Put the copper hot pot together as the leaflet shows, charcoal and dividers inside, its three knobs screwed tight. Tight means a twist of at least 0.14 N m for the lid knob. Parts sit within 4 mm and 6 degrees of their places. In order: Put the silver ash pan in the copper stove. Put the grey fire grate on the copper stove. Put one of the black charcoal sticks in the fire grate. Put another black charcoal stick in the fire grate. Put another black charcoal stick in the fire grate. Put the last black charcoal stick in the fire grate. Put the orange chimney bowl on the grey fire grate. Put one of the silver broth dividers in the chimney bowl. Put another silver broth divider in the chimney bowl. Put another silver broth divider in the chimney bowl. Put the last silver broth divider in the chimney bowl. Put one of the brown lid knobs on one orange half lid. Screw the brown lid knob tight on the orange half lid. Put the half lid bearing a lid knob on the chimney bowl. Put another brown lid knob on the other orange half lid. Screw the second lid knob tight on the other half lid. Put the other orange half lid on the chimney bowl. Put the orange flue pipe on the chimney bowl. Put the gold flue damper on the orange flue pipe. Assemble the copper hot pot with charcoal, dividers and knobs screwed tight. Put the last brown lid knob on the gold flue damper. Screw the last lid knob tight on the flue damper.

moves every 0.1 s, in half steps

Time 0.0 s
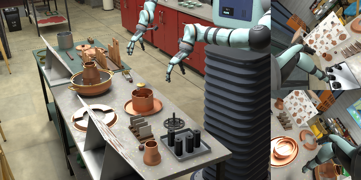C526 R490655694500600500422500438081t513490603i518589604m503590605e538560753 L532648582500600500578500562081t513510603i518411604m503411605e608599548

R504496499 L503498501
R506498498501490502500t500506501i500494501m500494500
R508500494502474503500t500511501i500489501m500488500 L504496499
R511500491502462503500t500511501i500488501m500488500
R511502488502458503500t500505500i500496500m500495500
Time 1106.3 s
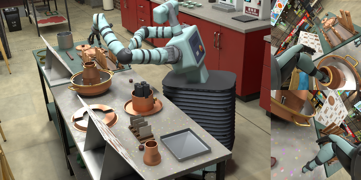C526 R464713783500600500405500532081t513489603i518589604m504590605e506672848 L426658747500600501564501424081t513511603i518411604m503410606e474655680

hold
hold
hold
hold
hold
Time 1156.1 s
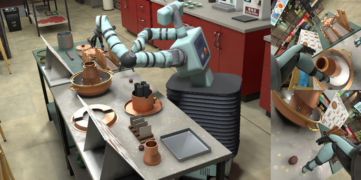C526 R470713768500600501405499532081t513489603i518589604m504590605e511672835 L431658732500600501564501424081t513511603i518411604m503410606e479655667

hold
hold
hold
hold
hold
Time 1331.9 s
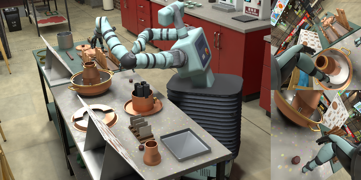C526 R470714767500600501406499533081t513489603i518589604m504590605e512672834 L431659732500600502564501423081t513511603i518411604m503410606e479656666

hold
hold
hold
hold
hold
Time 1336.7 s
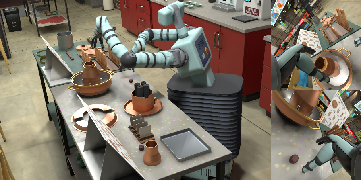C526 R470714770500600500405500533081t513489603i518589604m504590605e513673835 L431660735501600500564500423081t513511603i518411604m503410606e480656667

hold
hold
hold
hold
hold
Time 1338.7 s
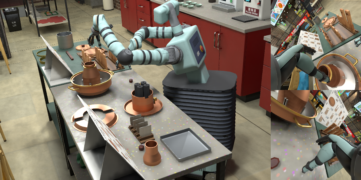C526 R464714782500600500405500532081t513489603i518589604m504590605e506672847 L425659746500600501565500424081t513511603i518411604m503410606e474656679

hold
hold
hold
hold
hold
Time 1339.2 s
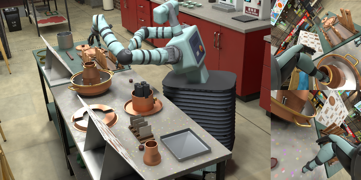C526 R464714782500600500405500532081t513489603i518589604m504590605e506672847 L425659747500600501565500424081t513511603i518411604m503410606e474656679

hold
hold
hold
hold
hold
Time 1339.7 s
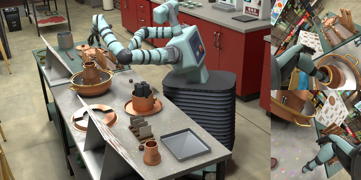C526 R464714782500600500405500532081t513489603i518589604m504590605e506672847 L425660747501600501565500424081t513511603i518411604m503410606e474656679

hold
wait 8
B495505500
B485515499
B478523498
B477524499
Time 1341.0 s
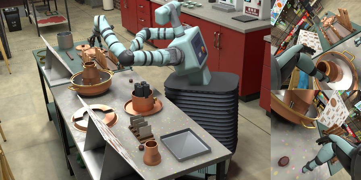C526 R467714776500600499405500532081t513489603i518589604m504590605e509672840 L427660741501600500564500424081t513511603i518411604m503410606e477656671

B484518499
hold
hold
hold
hold
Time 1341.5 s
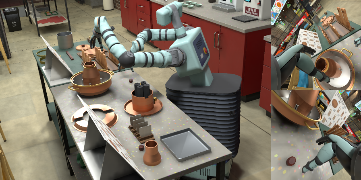C526 R468715771500600499405501533081t513489603i518589604m504590605e511673835 L429660736501600500564499423081t513511603i518411604m503410606e478656667

hold
hold
hold
hold
hold
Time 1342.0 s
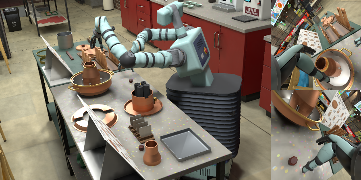C526 R469714770500600500405500532081t513489603i518589604m504590605e511672835 L429660735501600500564500423081t513511603i518411604m503410606e479656666

hold
hold
hold
hold
B503497500
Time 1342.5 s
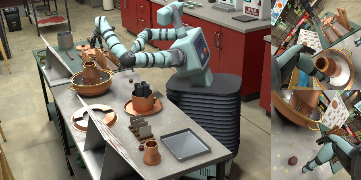C526 R469714770500600500405500532081t513489603i518589604m504590605e511672835 L429660735501600501564500423081t513511603i518411604m503410606e479656666

B511488500
B520478501
B523475501
B519480501
B509490500
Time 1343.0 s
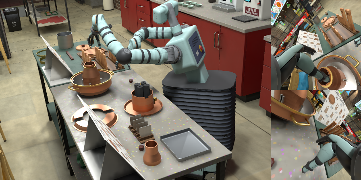C526 R463715785501600499405501532081t513489603i518589604m504590605e506672847 L424660750501600500564499424081t513511603i518411604m503410606e474656679

hold
hold
hold
hold
hold
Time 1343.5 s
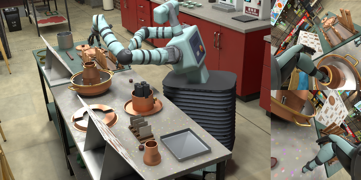C526 R464714783500600500405500532081t513489603i518589604m504590605e506672848 L425660747501600501564500424081t513511603i518411604m503410606e474656679

hold
hold
hold
hold
hold
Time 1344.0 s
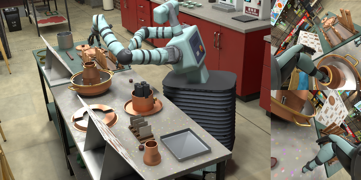C526 R464714783500600500405500532081t513489603i518589604m504590605e506672848 L425660747501600501564500424081t513511603i518411604m503410606e474656679

hold
hold
hold
hold
hold
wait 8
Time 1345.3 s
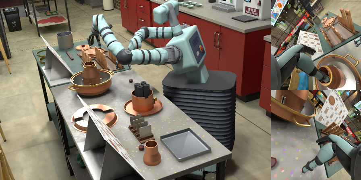C526 R464714783500600500405500532081t513489603i518589604m504590605e506672848 L425660748501600501564500424081t513511603i518411604m503410606e474656679

B499501500
B492509500
B481519501
B475524501
B477523501
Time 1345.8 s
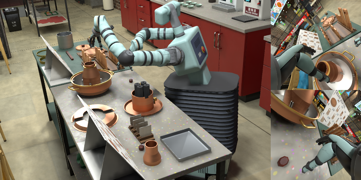C526 R468714774500600500405500532081t513489603i518589604m504590605e510672838 L429659738500600500565500424081t513511603i518411604m503410606e478656670

B486515501
hold
hold
hold
hold
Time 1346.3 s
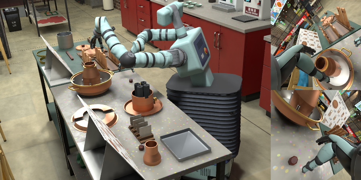C526 R469715770500600499405501532081t513489603i518589604m504590605e512673834 L429660735501600500565499424081t513511603i518411604m503410606e480656666

hold
hold
hold
hold
hold
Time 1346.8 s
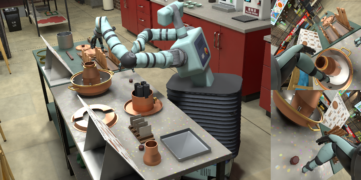C526 R469714769500600500405500532081t513489603i518589604m504590605e512672834 L430660733501600500565500424081t513511603i518411604m503410606e480656665

hold
hold
hold
hold
B505495500
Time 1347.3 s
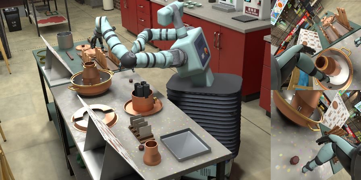C526 R469714769500600500405500532081t513489603i518589604m504590605e512672834 L430660733501600501565500424081t513511603i518411604m503410606e480656665

B514485500
B522478500
B522478500
B514486500
hold
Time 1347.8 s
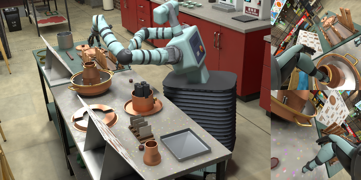C526 R464715783501600499405501532081t513489603i518589604m504590605e507672846 L424660748501600499565499424081t513511603i518411604m503410606e475656677

hold
hold
hold
hold
hold
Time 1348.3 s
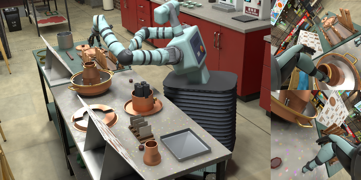C526 R464714781500600500405500532081t513489603i518589604m504590605e507672846 L425660745501600500565500424081t513511603i518411604m503410606e475656677

hold
hold
L504496499
hold
hold
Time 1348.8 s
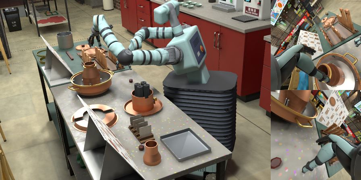C526 R465714780500600500405500532081t513489603i518589604m504590605e507672845 L425660745501600501565500424081t513511603i518411604m503410606e475656677

hold
hold
hold
hold
hold
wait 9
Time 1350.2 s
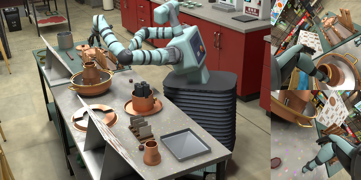C526 R464714780500600500405500532081t513489603i518589604m504590605e507672845 L425660745501600501565500424081t513511603i518411604m503410606e475656677

B497504500
B488513500
B480521499
B479523499
B486516500
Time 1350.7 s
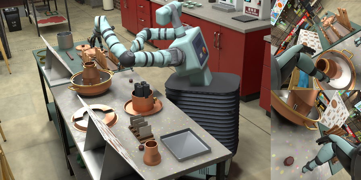C526 R469714770500600500405500532081t513489603i518589604m504590605e510672836 L430659735500600501565500424081t513511603i518411604m503410606e479656667

hold
hold
hold
hold
hold
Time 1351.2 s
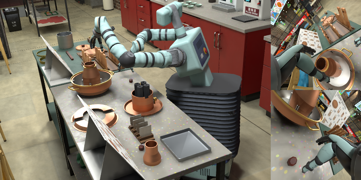C526 R468715770500600499405501532081t513489603i518589604m504590605e511672834 L429660735501600500565499424081t513511603i518411604m503410606e479656666

hold
hold
hold
L502496503
hold
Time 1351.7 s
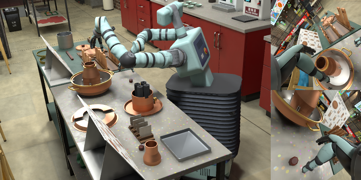C526 R469714769500600500405500532081t513489603i518589604m504590605e511672834 L429660734501600500565500424081t513511603i518411604m503410606e479656665

L504496499
hold
hold
B504495500
B513486500
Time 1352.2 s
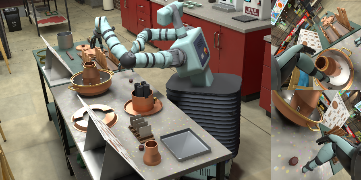C526 R469714769500600500405500532081t513489603i518589604m504590605e511672835 L429660734500600501565500424081t513511603i518411604m503410606e479656667

B520477501
B522475501
B517481500
hold
hold
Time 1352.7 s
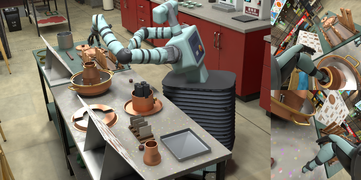C526 R463715784501600499405501532081t513489603i518589604m504590605e506672847 L424660749501600500565499424081t513511603i518411604m503410606e475656679

hold
hold
hold
hold
hold
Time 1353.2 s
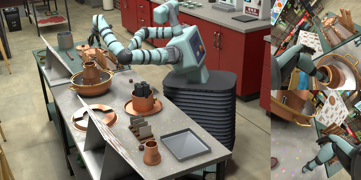C526 R464714783500600500405500532081t513489603i518589604m504590605e506672847 L425660747501600500565500424081t513511603i518411604m503410606e475656679

hold
hold
hold
hold
hold
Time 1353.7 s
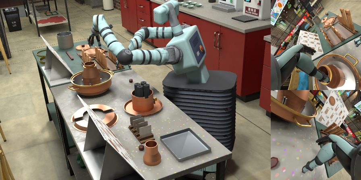C526 R464714782500600500405500532081t513489603i518589604m504590605e506672847 L425660747501600501565500424081t513511603i518411604m503410606e475656679

hold
hold
hold
hold
hold
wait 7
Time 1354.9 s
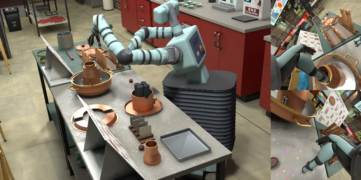C526 R464714782500600500405500532081t513489603i518589604m504590605e506672847 L425660747501600501565500424081t513511603i518411604m503410606e475656678

B495505500
B485515499
B478523499
B476525499
B481519500
